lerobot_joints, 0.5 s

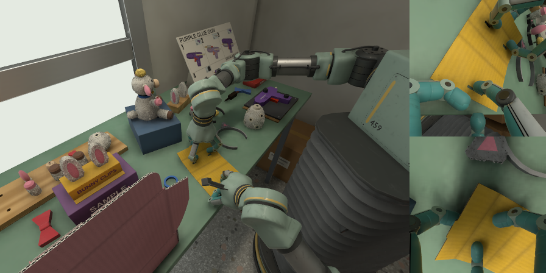R joints 81 29 -82 86 -142 117 77, 564 -171 8, 4 -7 -100, -49 86 -8, 47, tips 0 -33 133, 27 15 131, -27 15 132. L joints 43 20 -40 103 -136 89 -53, 504 -38 12, 13 -76 -64, 10 -63 77, 10, tips 0 1 147, 17 -10 108, -17 -10 108. Torso joints 257. Base. Camera 617 318 516, -11 -74 -66, -99 12 2
{"right_j1.pos": 81.1, "right_j2.pos": 29.0, "right_j3.pos": -82.0, "right_j4.pos": 85.8, "right_j5.pos": -141.7, "right_j6.pos": 116.8, "right_j7.pos": 76.9, "right_grip.pos": 33, "right_thumb_x.pos": 0.0, "right_thumb_y.pos": -33.3, "right_thumb_z.pos": 133.5, "right_index_x.pos": 26.9, "right_index_y.pos": 14.6, "right_index_z.pos": 131.5, "right_middle_x.pos": -26.9, "right_middle_y.pos": 14.6, "right_middle_z.pos": 131.5, "left_j1.pos": 42.8, "left_j2.pos": 19.7, "left_j3.pos": -40.2, "left_j4.pos": 103.0, "left_j5.pos": -136.3, "left_j6.pos": 89.3, "left_j7.pos": -52.7, "left_grip.pos": 7, "left_thumb_x.pos": 0.0, "left_thumb_y.pos": 0.8, "left_thumb_z.pos": 146.6, "left_index_x.pos": 16.6, "left_index_y.pos": -9.5, "left_index_z.pos": 108.3, "left_middle_x.pos": -16.7, "left_middle_y.pos": -9.6, "left_middle_z.pos": 108.1, "t1.pos": 257.0, "forward.pos": 0.0, "left.pos": 0.0, "turn_left.pos": 0.0}

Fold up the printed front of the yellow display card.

{"right_j1.pos": 87.0, "right_j2.pos": 23.8, "right_j3.pos": -94.9, "right_j4.pos": 91.8, "right_j5.pos": -149.7, "right_j6.pos": 119.7, "right_j7.pos": 87.8, "right_grip.pos": 34, "right_thumb_x.pos": 0.0, "right_thumb_y.pos": -29.7, "right_thumb_z.pos": 131.3, "right_index_x.pos": 28.4, "right_index_y.pos": 17.0, "right_index_z.pos": 133.6, "right_middle_x.pos": -28.4, "right_middle_y.pos": 17.1, "right_middle_z.pos": 133.5, "left_j1.pos": 42.5, "left_j2.pos": 19.4, "left_j3.pos": -40.7, "left_j4.pos": 102.2, "left_j5.pos": -136.7, "left_j6.pos": 89.1, "left_j7.pos": -53.0, "left_grip.pos": 9, "left_thumb_x.pos": 0.0, "left_thumb_y.pos": -4.3, "left_thumb_z.pos": 145.5, "left_index_x.pos": 16.2, "left_index_y.pos": -10.0, "left_index_z.pos": 108.4, "left_middle_x.pos": -16.6, "left_middle_y.pos": -9.5, "left_middle_z.pos": 108.9, "t1.pos": 258.5, "forward.pos": 0.1, "left.pos": 0.1, "turn_left.pos": 0.0}
